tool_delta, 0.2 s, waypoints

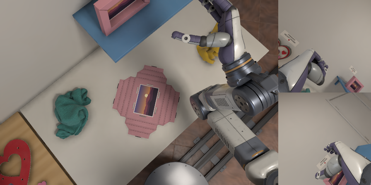R 98 400 268, -93 -4 37, 36 -33 87, 85, tips 15 -3 124, 21 96 126, 4 97 125, -12 97 122, -28 98 106. L -341 640 -101, 37 -8 93, 91 26 -34, 0, tips 22 -45 80, 17 -48 124, 6 -44 74, -10 -40 66, -23 -39 60. Base. Camera 1816, 0 97 24, 100 0 0

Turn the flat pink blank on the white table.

R486478514506491475480t500512500i500489500m500488500r500488500l501493503 L479508521495490505500t500500500i500500501m500500500r500500500l500500501 B500500500
